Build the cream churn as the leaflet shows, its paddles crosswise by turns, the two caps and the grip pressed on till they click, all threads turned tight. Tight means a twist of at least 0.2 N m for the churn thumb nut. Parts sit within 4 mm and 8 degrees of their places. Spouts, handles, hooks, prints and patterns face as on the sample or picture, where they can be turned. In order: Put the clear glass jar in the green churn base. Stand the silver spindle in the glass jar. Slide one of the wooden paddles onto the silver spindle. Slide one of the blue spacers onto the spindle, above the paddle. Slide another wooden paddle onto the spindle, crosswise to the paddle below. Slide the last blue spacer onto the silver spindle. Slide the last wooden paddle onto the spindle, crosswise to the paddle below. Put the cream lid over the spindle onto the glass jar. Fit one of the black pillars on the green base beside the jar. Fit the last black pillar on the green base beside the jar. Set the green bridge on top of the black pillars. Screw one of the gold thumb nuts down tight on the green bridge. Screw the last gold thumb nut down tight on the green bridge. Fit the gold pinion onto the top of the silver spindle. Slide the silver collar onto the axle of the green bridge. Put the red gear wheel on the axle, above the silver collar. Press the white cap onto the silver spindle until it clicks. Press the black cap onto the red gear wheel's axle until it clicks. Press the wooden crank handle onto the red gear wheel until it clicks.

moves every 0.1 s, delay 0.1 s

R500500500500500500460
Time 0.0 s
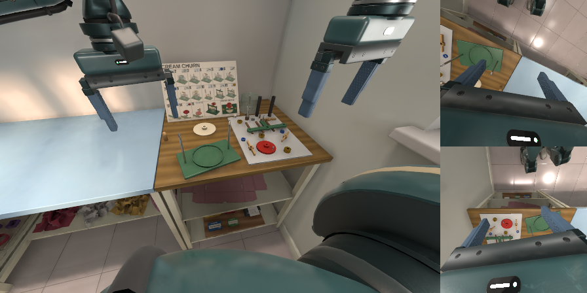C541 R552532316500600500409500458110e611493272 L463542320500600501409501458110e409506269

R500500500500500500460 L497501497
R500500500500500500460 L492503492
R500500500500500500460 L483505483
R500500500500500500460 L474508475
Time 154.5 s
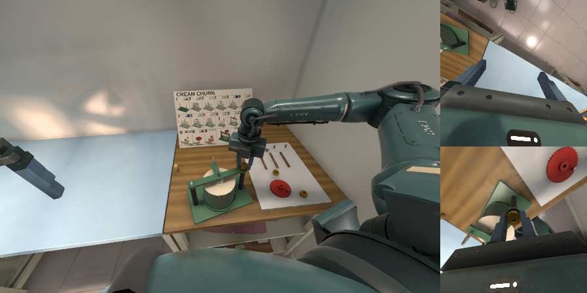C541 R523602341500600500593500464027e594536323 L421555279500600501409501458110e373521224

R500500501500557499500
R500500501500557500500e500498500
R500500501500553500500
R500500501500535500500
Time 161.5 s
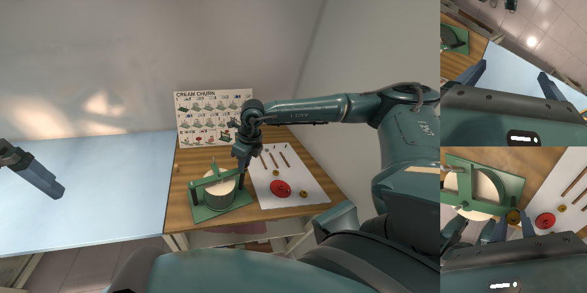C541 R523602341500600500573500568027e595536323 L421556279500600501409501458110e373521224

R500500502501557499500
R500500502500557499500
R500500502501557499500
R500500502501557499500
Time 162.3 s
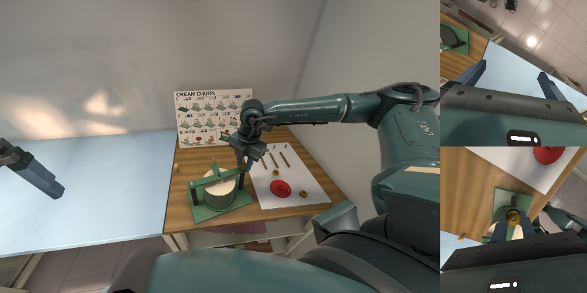C541 R523603341500600500565500424027e594536323 L421556279500600501409501458110e373521224

R500500501500545499500
R500500501500524500500
hold
hold
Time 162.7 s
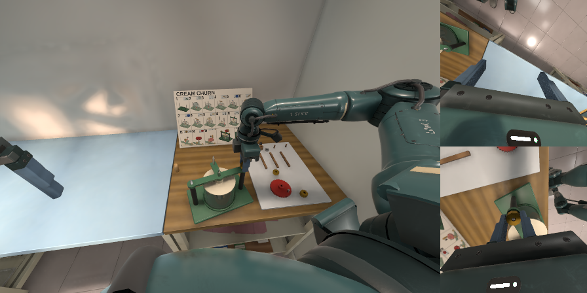C541 R523602341500600500511500401027e594535323 L421555279500600501409501458110e373521224

hold
R500500501500499500510
R500500501500499500509
hold
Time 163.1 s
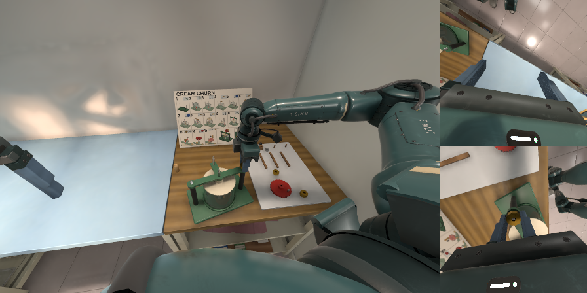C541 R523602341500600500509500400028e594535323 L421555279500600501409501458110e373521224

hold
R500500500500488500500
R500500500500467500500
R500500500500450500500
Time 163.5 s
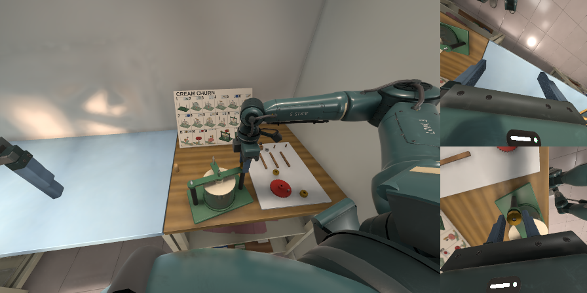C541 R523602341500600500515500401036e594535323 L421555279500600501409501458110e373521224

R501500500500444500500
R501500500500443500500
R500500500500443500500e500499500
R499500500500443500500
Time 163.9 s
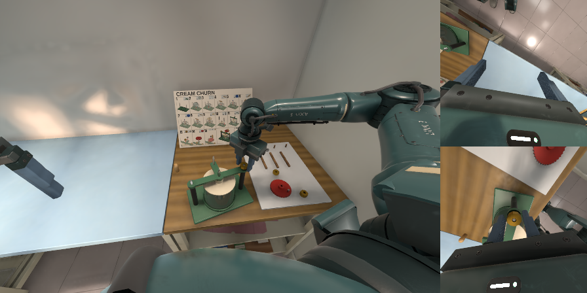C541 R523602341500600500578500438036e595536323 L421555279500600501409501458110e373521224

R499500500500444500500
R500500500500444500500e500500500
R501500500500443500500
R501500500500443500500
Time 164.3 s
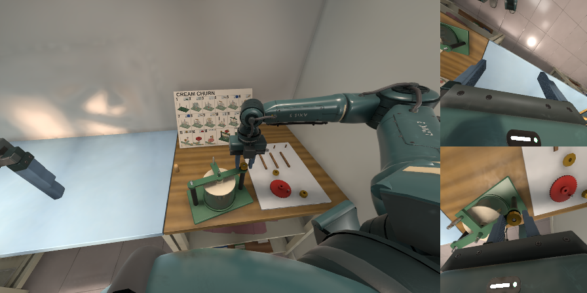C541 R523602341500600500600500503036e594536323 L421556279500600501409501458110e373521224

R500500500500443500500e499497500
R500500500500444500500
R500500500500444500500
R500500499500444500500
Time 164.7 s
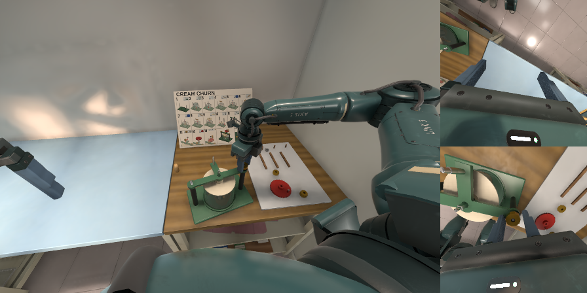C541 R523602341500600500566500575036e594535323 L421556279500600501409501458110e373521224

R500500500500443500500
R500500500500443499500
R500500500500443499500e498497501
R500500500499443500500
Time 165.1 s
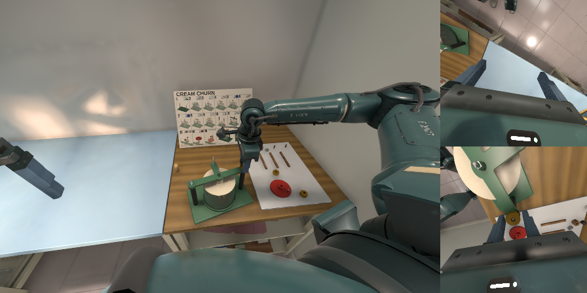C541 R523602341500600500482500598036e594536323 L421555279500600501409501458110e373521224

R500500500499444500500
R500500500499444500500
R500500500500444500500
R500500500500443500500e500497500
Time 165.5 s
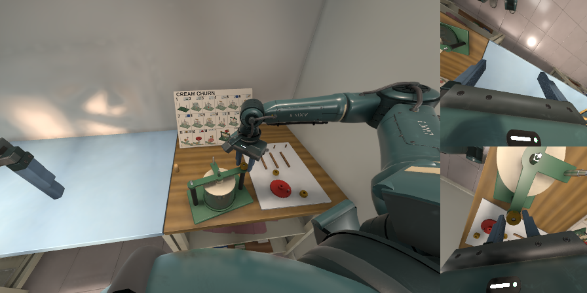C541 R523602341501600500417501555036e594536323 L421556279500600501409501458110e373521224

R500500500500443500500
R499500500500443500500
R500500500500444500500
R500500500500443500500
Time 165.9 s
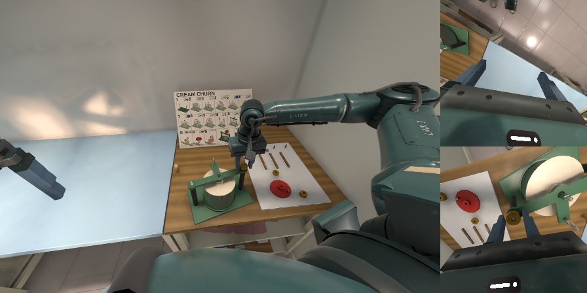C541 R523603341500600500403500478036e594536323 L421556279500600501409501458110e373522224

R500500500499443500500
R500500500499456499500e498498501
R500500500500477500500
hold
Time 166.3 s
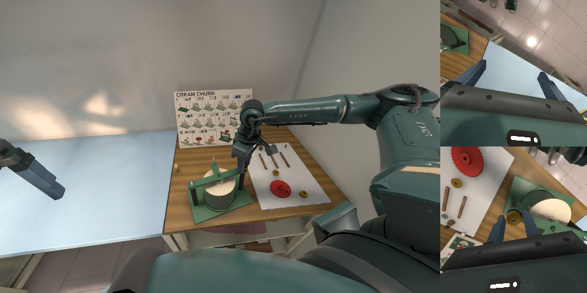C541 R523602341501600499444500417036e594536323 L421556279500600501409501458110e372521224

hold
hold
R500500500500500500464
hold
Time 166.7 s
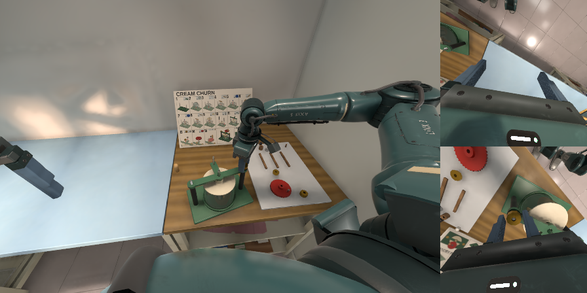C541 R523602341500600500449500414036e594536323 L421555279500600501409501458110e373521224

hold
hold
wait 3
R501501501
R501501501500512499500
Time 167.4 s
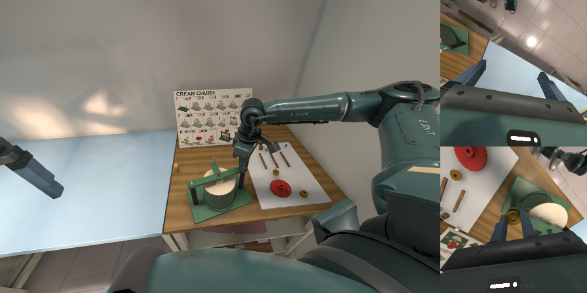C541 R523602341500600500449500414027e594536323 L421555279500600501409501458110e373521224

R501501501500533499500
R500501501500550500500
R500501501500556500500e500497500
R500501501500557500500
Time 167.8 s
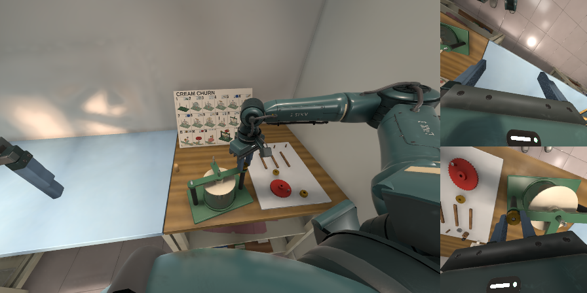C541 R523602341500600500414500449027e594536323 L421555279500600501409501458110e373521224

R500501501500557500500
R500501500500557500500
R500501500500557500500
R500501500500557500500e500499500
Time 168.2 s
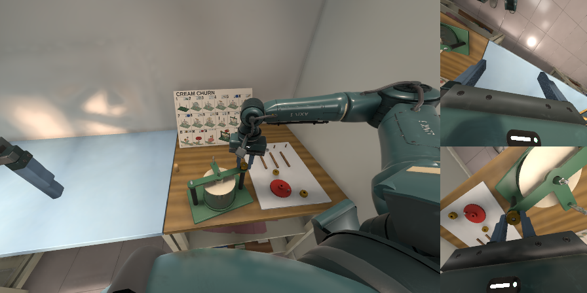C541 R523602341500600500404500527027e594536323 L421555279500600501409501458110e373521224

R500501501500557500500
R500501501500557499500
R500501501500556499500
R500501501500556500500e499497500
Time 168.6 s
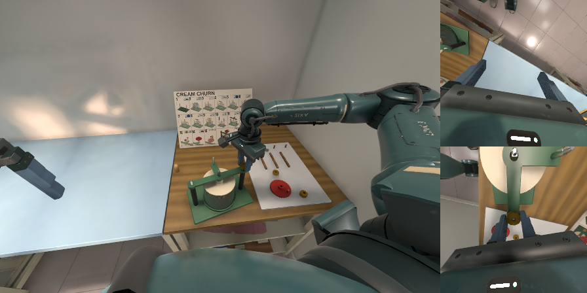C541 R523602341500600500453500588027e594536323 L421556279500600501409501458110e372521224

R500501501501557500500
R499501501500557499500
R499501501500557500500
R499501501501557500500
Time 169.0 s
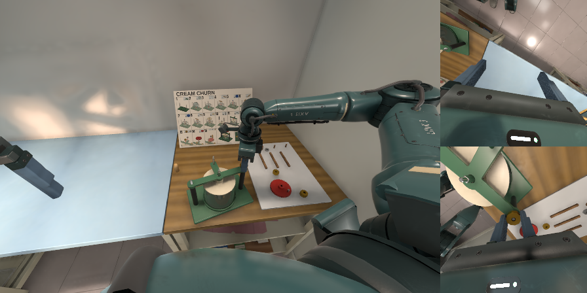C541 R523602341500600499531500595027e594535323 L421555279500600501409501458110e373521224

R500501501501557500500
R500501501501557500500e500498500
R500501502501557500500
R500501502501557499500
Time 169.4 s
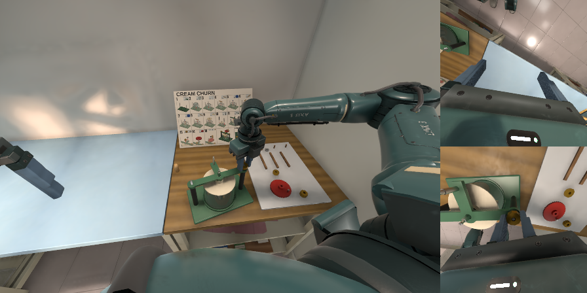C541 R523602341500600499586500552027e595536323 L421555279500600501409501458110e373521224

R500500502501556499500
R500500502501557499500e498498501
R500500502501557499500
R500500502501557499500
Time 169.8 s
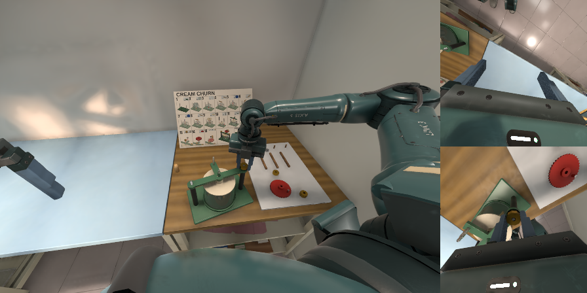C541 R523603341500600499597500474027e595536323 L421556279500600501409501458110e373521224

R500500502500557499500
R500500502500557499500e499499501
R501500501500556499500
R501500501500545499500
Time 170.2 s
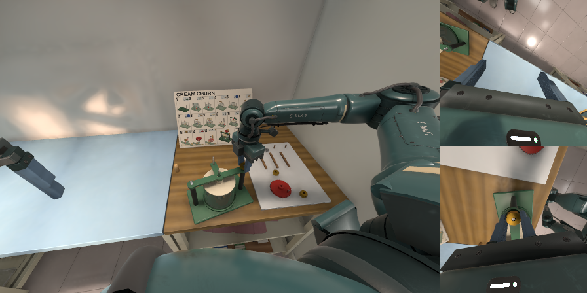C541 R523603341500600500539500408027e594537323 L421556279500600501409501458110e373521224

R501500501500523499500
hold
hold
R501500501500500499510
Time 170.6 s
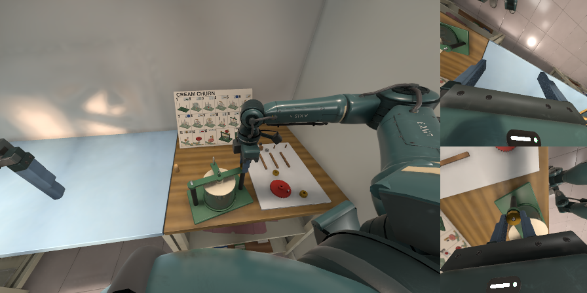C541 R523603341500600500509500400027e595537323 L421556279500600501409501458110e373521224

R501500501500500499509
hold
R499500500500499500500
R499500500500496500500
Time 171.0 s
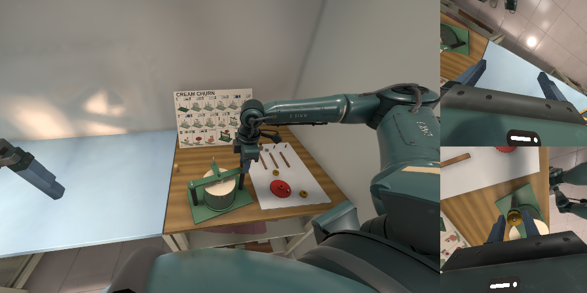C541 R523603341501600500509500400036e594537323 L421556279500600501409501458110e373521224

R500500500500477500500
R501500500500457500500e499498500
R500500500500446500500
R500500500500444500500
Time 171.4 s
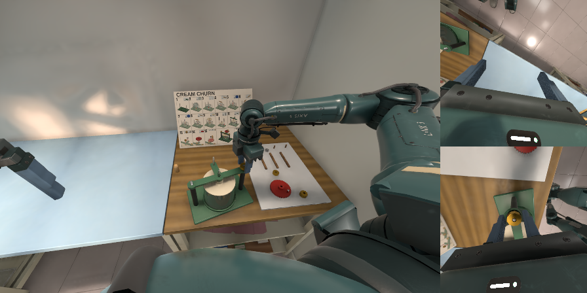C541 R523603341500600500539500408036e594537323 L421556279500600501409501458110e373521224

R500500500500443500500
R500500500500443500500e499498500
R500500500500443500500
R500500500500443500500
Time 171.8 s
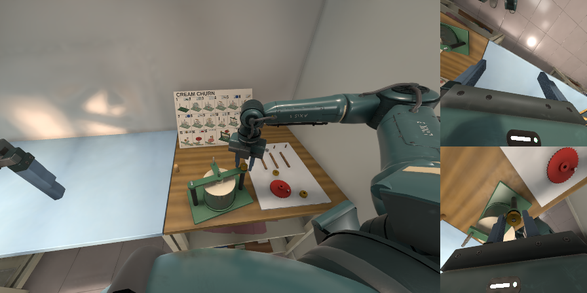C541 R523603341500600500596500474036e594536323 L421556279500600501409501458110e372521224

R500500500500444500500
R500500500500443500500
R500500500500443499500e498498501
R500500500500443499500
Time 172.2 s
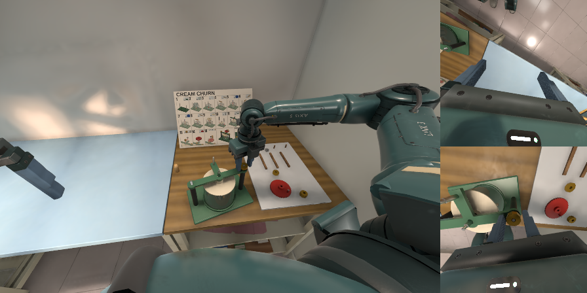C541 R523603341500600500591500542036e594537323 L421556279500600501409501458110e373521224

R500500500499443500500
R500500500499444500500
R500500500500444500500e499497500
R500500500500443500500
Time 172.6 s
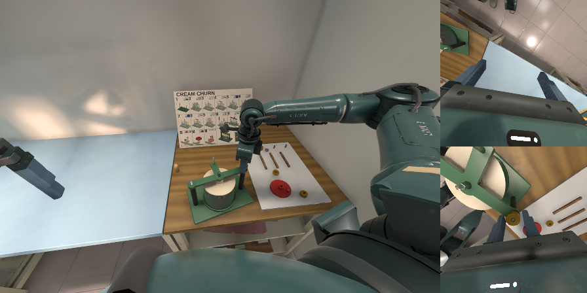C541 R523603341501600500532500595036e594537323 L421556279500600501409501458110e373521224

R500499500500443500500
R500500500499443500500
R500501500499444500500
R500500500500444500500e500498500
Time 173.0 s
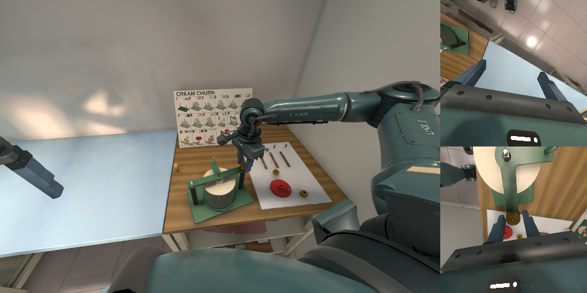C541 R523602341501600500445501583036e594536323 L421555279500600501409501458110e373521224

R500499500500444500500
R500500500500444500500
R500501500500443500500
R500500500500443500500
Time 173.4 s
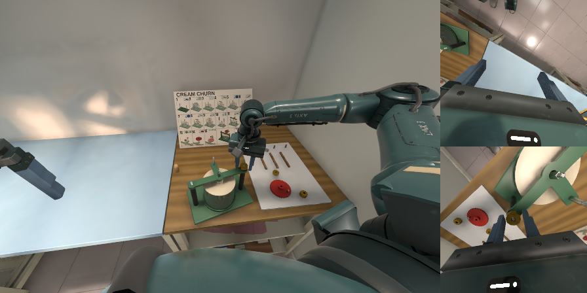C541 R523603341500600500402500518036e594536323 L421556279500600501409501458110e373521224

R500500500500443500500e499497500
R500500500499443499500
R500500500500443499500
R500500500500447500500
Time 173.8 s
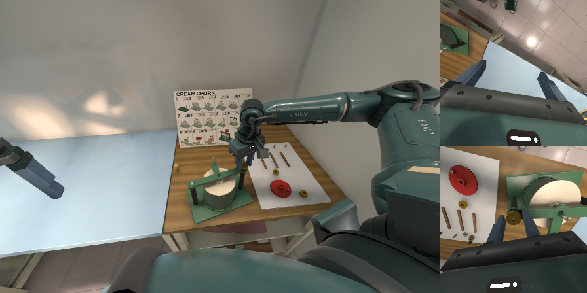C541 R523602341501600500419500441036e594535323 L421555279500600501409501458110e373521224

R501500500500466500500
hold
R500500500500498500500
hold
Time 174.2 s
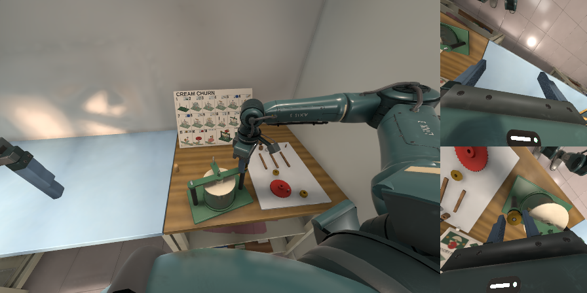C541 R523602341500600500449500414036e594536323 L421555279500600501409501458110e373521224

hold
R500500500500500500464
hold
hold
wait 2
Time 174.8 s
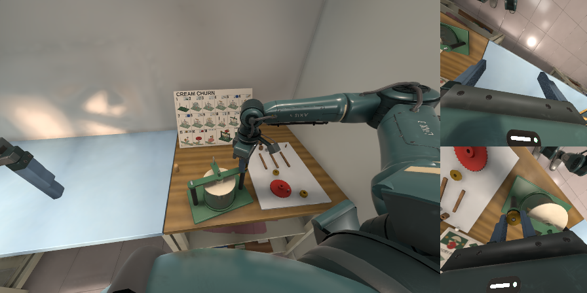C541 R523602341500600500449500414028e594536323 L421555279500600501409501458110e373521224

hold
R500500501500504500500
R500500501500521500500
R500500501500540500500e500497500
R500500501500551500500
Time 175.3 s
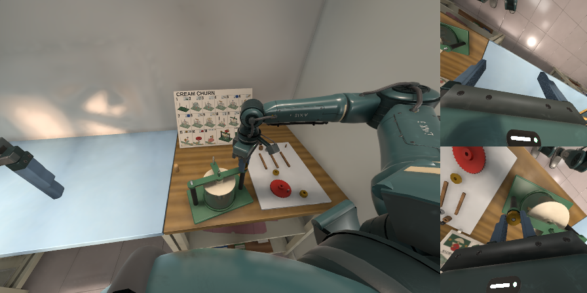C541 R523602341500600500440500420027e594536323 L421555279500600501409501458110e373521224

R500500501500554500500
R500500501500554500500
R500500501500554500500
R500500501501554500500e500499500
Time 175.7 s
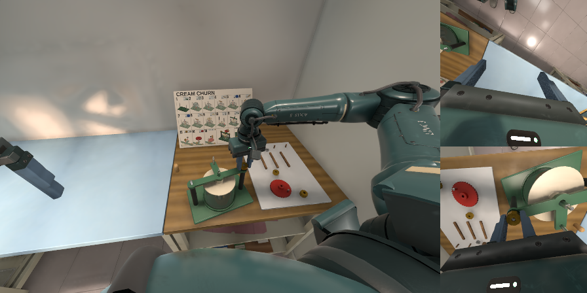C541 R523602341500600500402500481027e594536323 L421555279500600501409501458110e373521224

R500500501501554500500
R500500501501554500500
R500500501500555500500e500499500
R499500500500556500500
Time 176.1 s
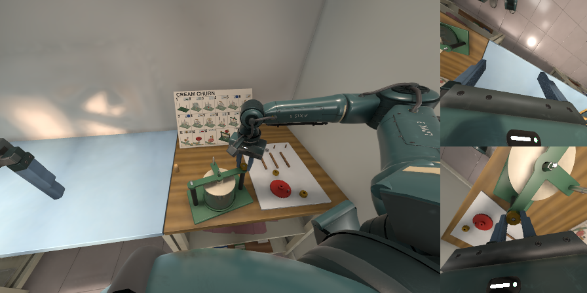C541 R523603341501600500415500552029e594537323 L421556279500600501409501458110e372521224

R499500500500555500500
R499500500500555500500
R499500501500551500500e498498501
R499500501500534500500
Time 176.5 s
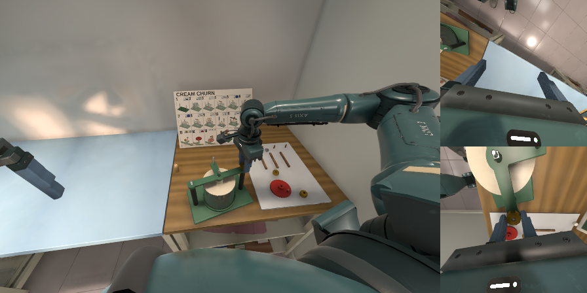C541 R523603341500600500475500597030e594537323 L421556279500600501409501458110e373521224

hold
hold
R500500501
R500500501501503500500
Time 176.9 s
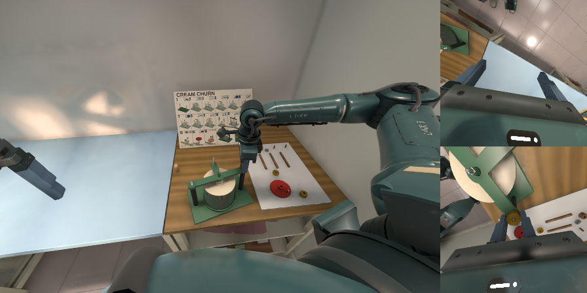C541 R523603341501600499505501600028e594536323 L421556279500600501409501458110e373521224

R500500501501517500500
R500500501500534500500
R500500501500544500500
R500500501501546500500
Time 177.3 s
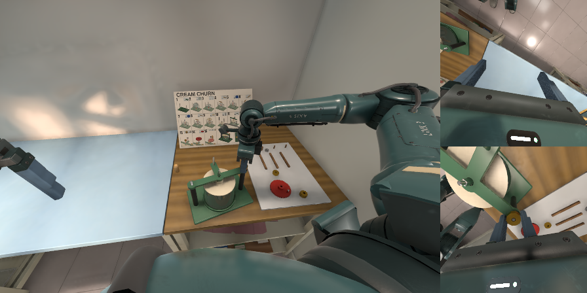C541 R523603341501600499534500594029e594537323 L421556279500600501409501458110e372522224

R500500501501546500500e499496500
R500500501500543500500
R500500501500528500500
hold
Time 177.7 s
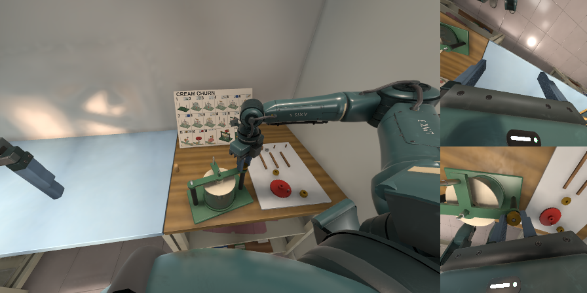C541 R523602341500600499581500559029e594535323 L421555279500600501409501458110e373521224

R501500500
hold
R501500500500501500510
R501500500500501500509
